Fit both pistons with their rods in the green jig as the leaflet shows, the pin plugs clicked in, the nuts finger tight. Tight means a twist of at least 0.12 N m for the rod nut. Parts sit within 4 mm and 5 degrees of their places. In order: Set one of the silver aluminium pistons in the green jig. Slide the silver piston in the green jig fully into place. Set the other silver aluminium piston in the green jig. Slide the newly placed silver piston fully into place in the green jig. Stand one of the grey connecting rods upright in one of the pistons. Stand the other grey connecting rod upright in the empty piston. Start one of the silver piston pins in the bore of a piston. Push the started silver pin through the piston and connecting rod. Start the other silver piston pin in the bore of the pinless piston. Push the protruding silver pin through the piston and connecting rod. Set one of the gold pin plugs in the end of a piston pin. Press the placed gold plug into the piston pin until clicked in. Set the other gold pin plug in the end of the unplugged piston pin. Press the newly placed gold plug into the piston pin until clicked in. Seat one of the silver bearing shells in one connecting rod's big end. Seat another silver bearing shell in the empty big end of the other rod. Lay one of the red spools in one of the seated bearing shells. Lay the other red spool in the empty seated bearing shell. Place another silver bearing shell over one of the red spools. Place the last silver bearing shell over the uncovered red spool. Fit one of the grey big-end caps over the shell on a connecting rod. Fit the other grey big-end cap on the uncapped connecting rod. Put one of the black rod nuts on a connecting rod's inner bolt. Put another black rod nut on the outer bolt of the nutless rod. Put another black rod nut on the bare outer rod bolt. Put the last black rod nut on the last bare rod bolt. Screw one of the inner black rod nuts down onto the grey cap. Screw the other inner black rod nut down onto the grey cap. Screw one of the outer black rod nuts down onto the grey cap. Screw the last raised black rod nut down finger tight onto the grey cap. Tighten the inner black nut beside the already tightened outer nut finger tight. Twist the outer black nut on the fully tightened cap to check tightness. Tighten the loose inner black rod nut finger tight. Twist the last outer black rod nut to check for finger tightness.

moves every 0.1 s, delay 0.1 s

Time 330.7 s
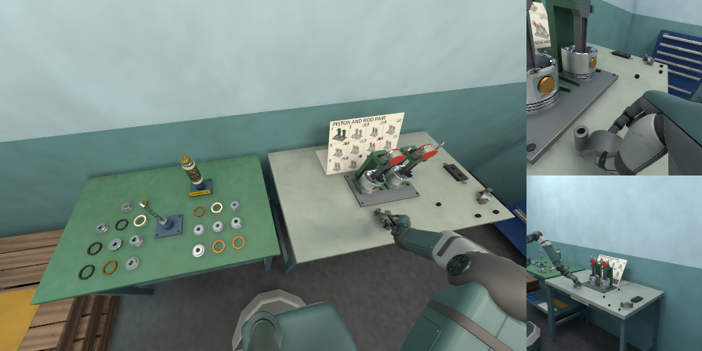C555 R644693327488586549597500525016t515524624i516567625m506544565e590578253 E579555

R471459512500495500500
R458463518500493500500m500501498
R451467521500491500500
R449469522500491500500
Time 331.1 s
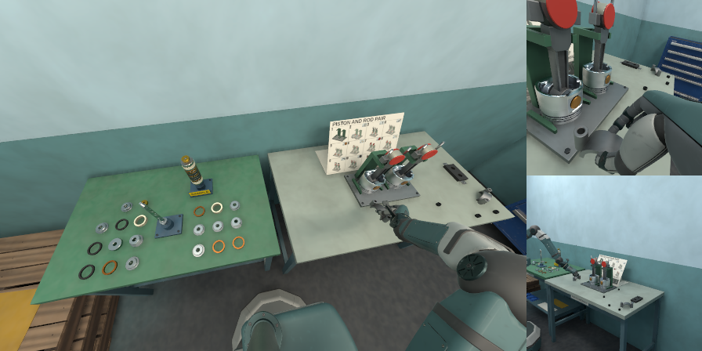C555 R629678333483586548594499534017t515524624i516567625m506544563e580565252 E579555

R448470522500490501500
R447470522500490501500
R447470522500490500500
R447469523500490500500
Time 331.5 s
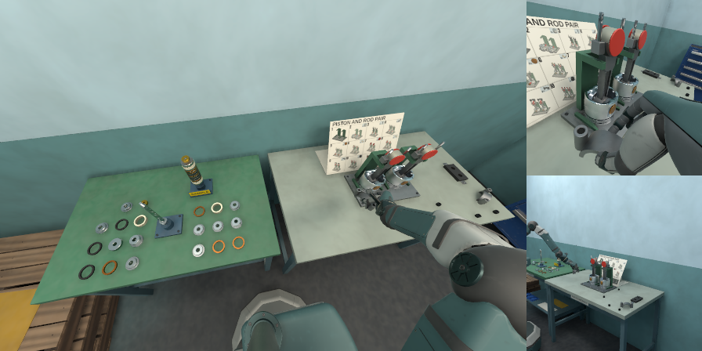C555 R611668341478586545589500545017t515524624i516567625m506545563e571559252 E579555

R447469522500490501500
R446469523500490501500
R446470522500490500500
R447470522500490500500
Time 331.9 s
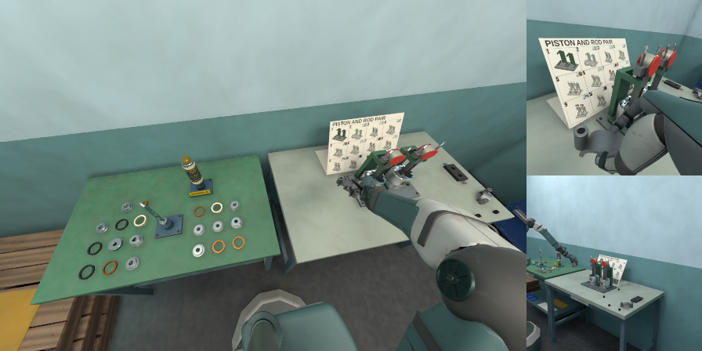C555 R587654351471586541581500558017t515524624i516567625m506545563e558551250 E579555

R447470522500490500500
R447469522500490501500
R446469522500491501500
R447469522501491500500
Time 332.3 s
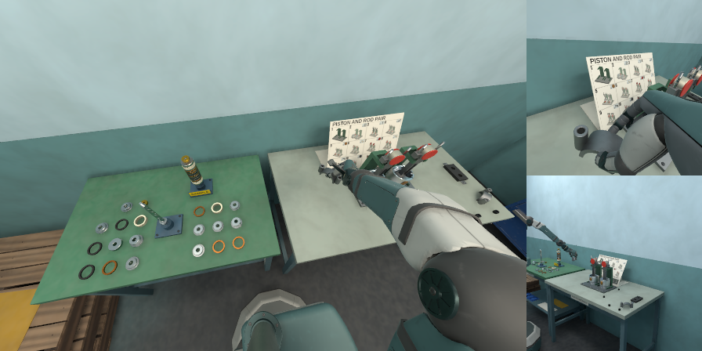C555 R566642360465586536572500569017t515524624i516567625m506545563e550547248 E579555

R447470521501490500500t504520494
R447470521500491500500
R446469522500491501500
R446469522500491501500
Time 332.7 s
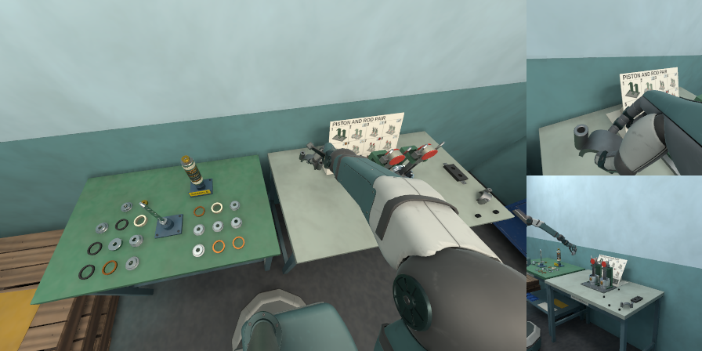C555 R545631368461586531563500578017t516524624i516567625m506545563e543547249 E579555

R447470521500491500500
R448470520501492500500
R450471520501492501500
R454473518500493501500
